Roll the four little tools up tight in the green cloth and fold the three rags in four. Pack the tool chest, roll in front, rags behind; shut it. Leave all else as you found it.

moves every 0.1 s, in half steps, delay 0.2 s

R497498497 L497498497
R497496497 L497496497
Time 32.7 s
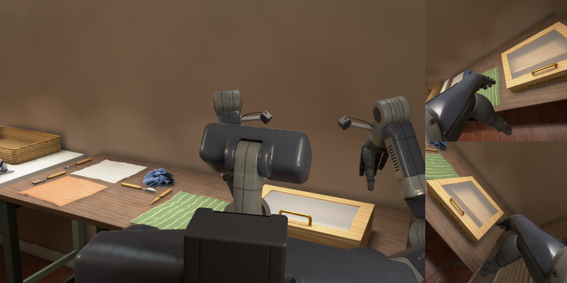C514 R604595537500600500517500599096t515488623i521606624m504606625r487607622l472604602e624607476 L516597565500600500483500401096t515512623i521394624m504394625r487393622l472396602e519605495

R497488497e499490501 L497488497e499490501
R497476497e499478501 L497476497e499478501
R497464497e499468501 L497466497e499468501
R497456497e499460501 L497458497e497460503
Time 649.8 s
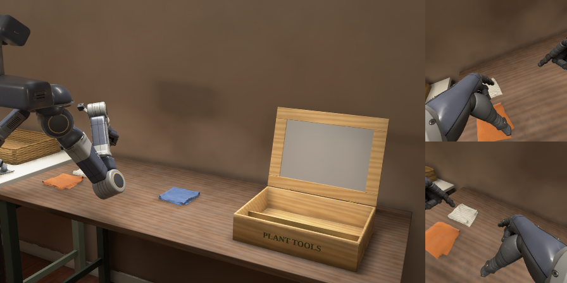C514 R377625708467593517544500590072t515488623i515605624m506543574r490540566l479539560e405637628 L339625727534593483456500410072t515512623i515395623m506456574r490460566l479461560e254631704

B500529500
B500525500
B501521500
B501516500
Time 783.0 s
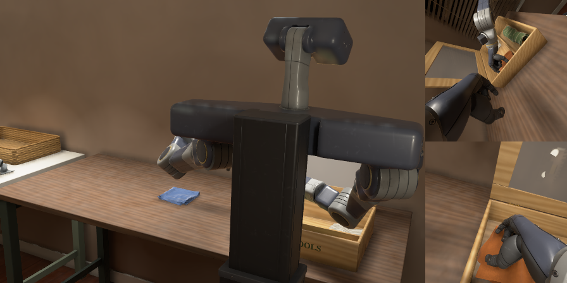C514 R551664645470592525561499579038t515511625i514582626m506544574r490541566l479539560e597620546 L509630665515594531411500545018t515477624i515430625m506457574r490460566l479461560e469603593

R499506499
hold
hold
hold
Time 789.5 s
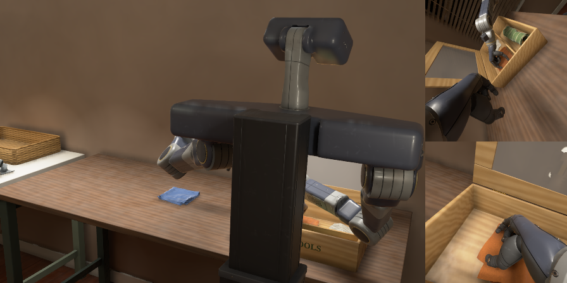C514 R567670637468593518553501585038t515511624i515583625m506544574r490541566l479539560e611628537 L509630665515594530411500545019t515477624i515430625m506457574r490460566l479461560e469603593

R503484497 L515498490487484502500e500498500
R504482496t501500500i500499500 L518498487484482502500t500502500
R505482494 L517496485482480502500
R510484493 L519498485482478502500
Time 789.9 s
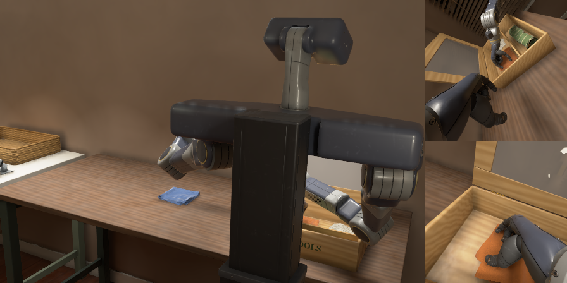C514 R567668637469593518553501585039t514510625i515584626m506544574r490541566l479539560e611628537 L511630663511597523406503535037t515489624i515417625m506457574r490460566l479461560e469603593

R512486490500498500500 L519498485482478502500
R515488490 L519498485482480502500
R515490490 L519498485482480502500
R515490487 L518498487482480502500
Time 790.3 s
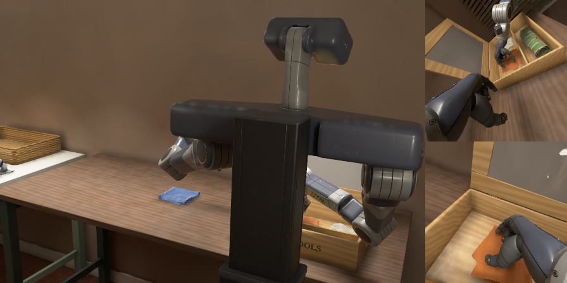C514 R569664635469593518552501585038t515510625i515583626m506544574r490541566l479539560e613628536 L515630660507599511402505519037t515489624i515417625m506457574r490460566l479461560e470604593

R515490487500498500500 L518498487483480501500
R515490490 L518498487483480501500
R515488490501498501500 L518498487482478502500
R517488488e517500494 L517498485482478502500
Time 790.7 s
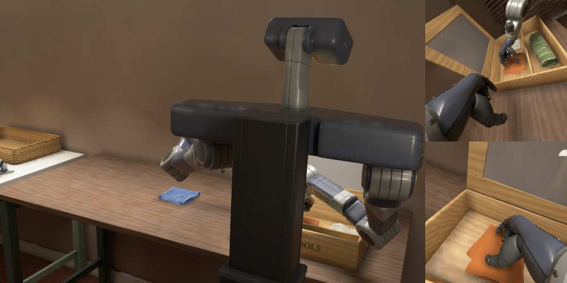C514 R573663633468593518551501586038t515510625i515583626m506544574r490541566l479539560e615629534 L519630657505600498400505503037t515489624i515417625m506457574r490460566l479461560e471605594

R517490488 L517498485482480502500
R514490488499498501500 L519500485482480502500
R514490488 L522500485483480503500
R517488488500498500500 L526502484487478502500e500510494
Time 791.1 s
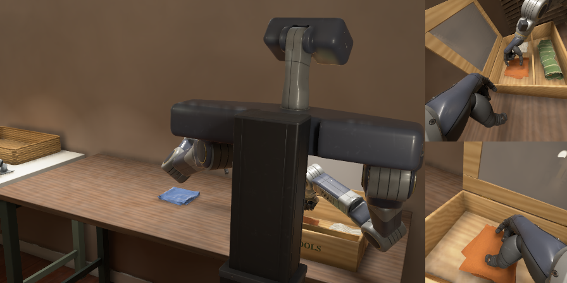C514 R575661632468593518551501586038t515510625i515583626m506544574r490541566l479539560e618630532 L522629655505599486401503489037t515489624i515417625m506457574r490460566l479461560e472606594

R517490488 L532506483494476500500e495518487
R515490487 L536508482497474500500
R517490488501498501500 L539510482500472500500
R515492490 L542512482500472500500
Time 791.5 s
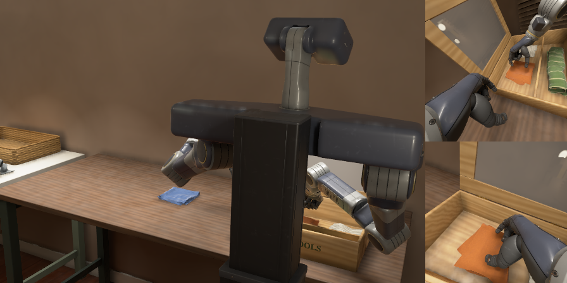C514 R579658629467593517549501587038t515510625i515583626m506544574r490541566l479539560e620631530 L528631651507597478405500470037t515489624i515417625m506457574r490460566l479461560e472609592

R515494490 L543512480500472500500
R517494488500498500500 L545512482503472500500
R517496488 L543512480503472500500
R517498488 L543510480500472500500
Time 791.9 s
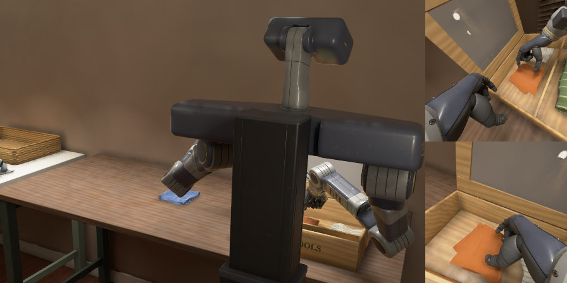C514 R582657627467593517549501587038t515510625i515583626m506544574r490541566l479539560e622632528 L538634647511597479413500450037t515489624i515417625m506457574r490460566l479461560e472616588

R517498488 L543510480500472500500
R517500488500498500500 L545512482501472501500
R517502488 L545512482501472501500e511516491
R517504488 L543512480500474500500e512514493
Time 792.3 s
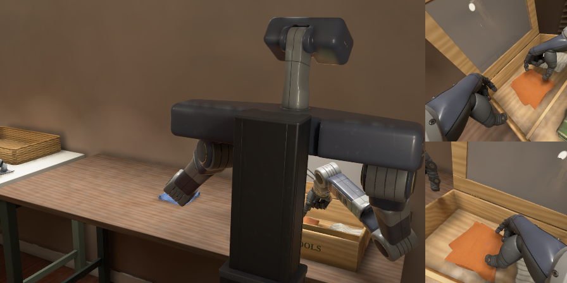C514 R585657625466593517548501588038t515510625i515583626m506544574r490541566l479539560e623633525 L546636644515597482424500435037t515489624i515417625m506457574r490460566l479461560e475622584

R518504487 L540516480500474500500e515518492
R517502488500498500500 L536524485501480499500
R517502488 L531530488501488499500
R517502488 L527538489500492500500
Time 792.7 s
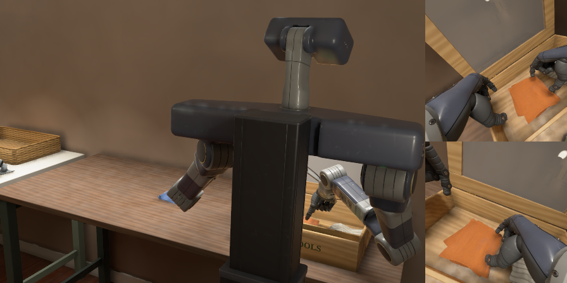C514 R589658623466593517547501588038t515510625i515583626m506544574r490541566l479539560e624635522 L555639641518597486439500421037t515489624i515417625m506457574r490460566l479461560e478626582

R517504488 L524544489
R517504488500498500500 L522546491501496501500
R517504488 L521546492
R517504488 L518542492500496500500
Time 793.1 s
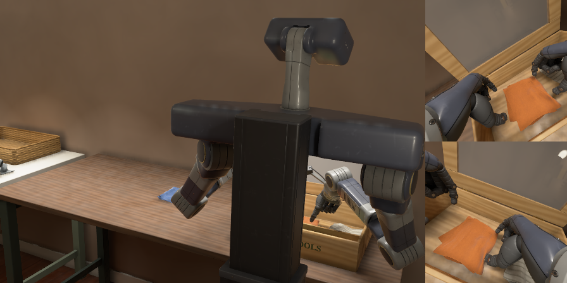C514 R593659621466593516546501589038t515510625i515583626m506544574r490541566l479539560e625636519 L562649638519597488445500417037t515489624i515417625m506457574r490460566l479461560e481630579

R512502490 L515536492
R510500493 L513526495
R507500496500498500500 L510516495500498500500
R504500496 L504508496
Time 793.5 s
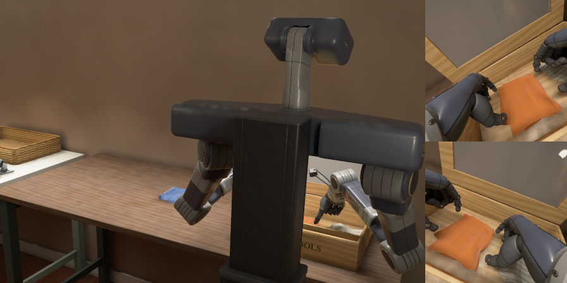C514 R596659619466593516546501589038t515510625i515583626m506544574r490541566l479539560e626638516 L566658637519597488447500415037t515489624i515417625m506457574r490460566l479461560e484634575

hold
hold
hold
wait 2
R499500499 L500498500
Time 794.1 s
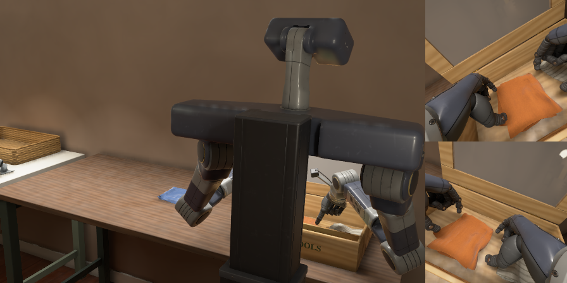C514 R596660618466593516545501589038t515510625i515583626m506544574r490541566l479539560e626638515 L566660637519597488447500415037t515489624i515417625m506457574r490460566l479461560e485635574

hold
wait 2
R500504497501502501500 L500502497
R499508499501506501500 L500508497e496498499
R499512499500508503500 L499514499501500499500
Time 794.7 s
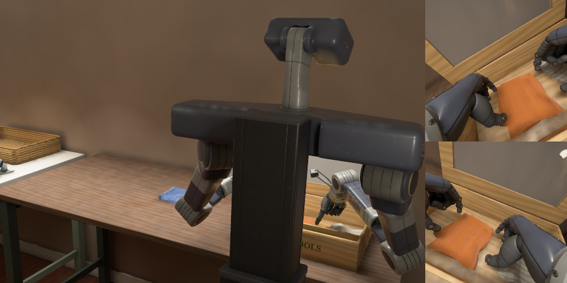C514 R596660619466593516545501589038t515510625i515583626m506544574r490541566l479539560e626638515 L566660637519597488447500415037t515489624i515417625m506457574r490460566l479461560e485635574

R496516499502508504500 L499516499
R496520499502510504500 L499518499
R497522497502512504500e496506493 L499520499
R497520497503512503500 L499522499
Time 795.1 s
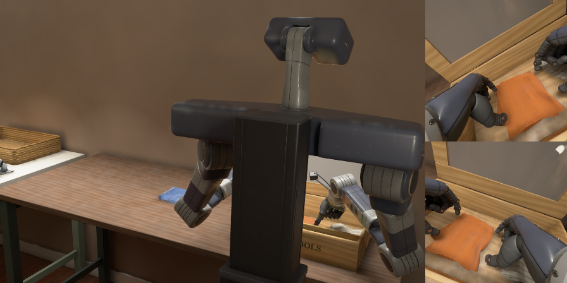C514 R596663619465592518550502587038t515510625i515583626m506544574r490541566l479539560e624639514 L566663637520597488447501415037t515489624i515417625m506457574r490460566l479461560e484635573

R497520497502512504500 L500522497500500497500
R496520499502510504500 L501518499
R499516499501508501500 L500516497
R499512499501506501500 L500510497
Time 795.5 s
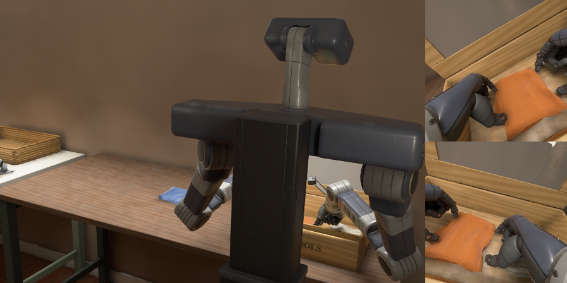C514 R595668619464590523558503582038t515510625i515583626m506544574r490541566l479539560e622641512 L566668638521597488447501415037t515489624i515417625m506457574r490460566l479461560e484637571

R499508499500506503500 L499508499
hold
hold
hold
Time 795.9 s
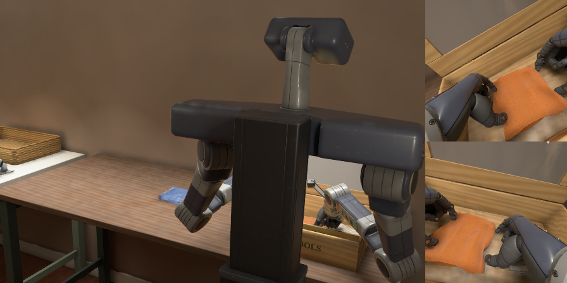C514 R595670619464590525561503579038t515510625i515583626m506544574r490541566l479539560e621641511 L566670638521597488447501415037t515489624i515417625m506457574r490460566l479461560e485638570

R500504497 L503504497
L506504497500500497500
L507504496t499500500
L508504494498500496500
Ri500500499 L510504493
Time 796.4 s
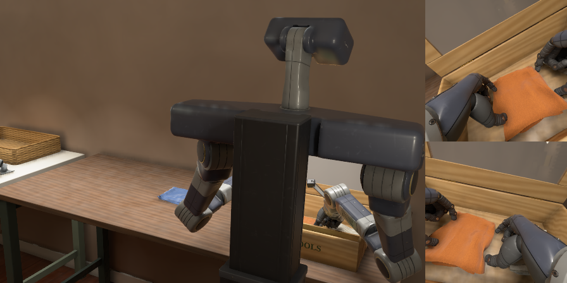C514 R595670619464590526561502579038t515510625i515583626m506544574r490541566l479539560e621642511 L566670638522597488447501415038t515490624i515417625m506457574r490460566l479461560e485638570

L511504491498500496500
L511504491498500496500
L510504493498500496500
L510504493498500496500t502499501
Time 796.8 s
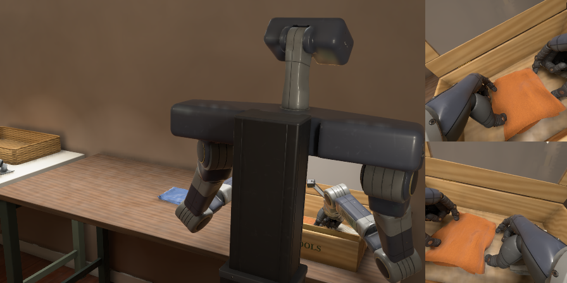C514 R595670619464590525561502579038t515510625i515583625m506544574r490541566l479539560e621642511 L568670637524596486447501415038t514490624i515417625m506457574r490460566l479461560e485638570

L512504493498500496500
Ri500500501 L512504493497500494500
L511504491t501498500
L511504491500500494500i500503500
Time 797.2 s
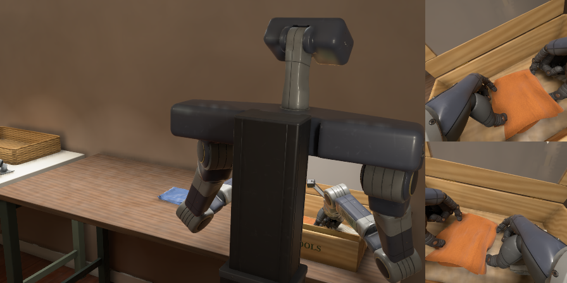C514 R595670619464590525561503579038t515510625i515583625m506544574r490541566l479539560e621642511 L570670636526595484447501415038t515490625i515417625m506457574r490460566l479461560e486638570

Ri499500500 L511504491500500494500t500493499i500508499m500500498r500500498l500500498
L510504493498500496500t500490499i500511499m500500497r500500497l501500497
L508504494t500492499m500500497r500500497
L507504496500498497500m500500497r500500497l501499497
